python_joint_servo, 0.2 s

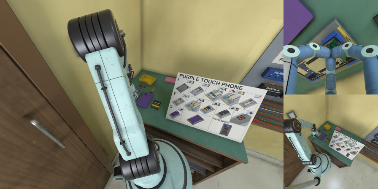R joints 87 20 119 14 36 -83, -13 -439 34, -6 -9 -99, 97 -25 -3, 4, tips 0 -9 133, 8 5 133, -9 5 133. Torso joints 143. Base. Head -97 43. Camera -26 128 599, -9 -73 -68, -99 13 0
arm.servo_j([1.526, 0.350, 2.083, 0.239, 0.626, -1.449])
arm.gripper.move(0.004)
arm.move_thumb(0.000, -0.009, 0.133)
arm.move_index(0.008, 0.005, 0.133)
arm.move_middle(-0.009, 0.005, 0.133)
torso.move(0.143)
base.move(0.000, 0.000, 0.000)
head.move(-1.698, 0.749)

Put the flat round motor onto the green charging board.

arm.servo_j([1.518, 0.356, 2.094, 0.247, 0.614, -1.450])
arm.gripper.move(0.000)
arm.move_thumb(0.000, -0.006, 0.130)
arm.move_index(0.003, 0.002, 0.129)
arm.move_middle(-0.004, 0.002, 0.129)
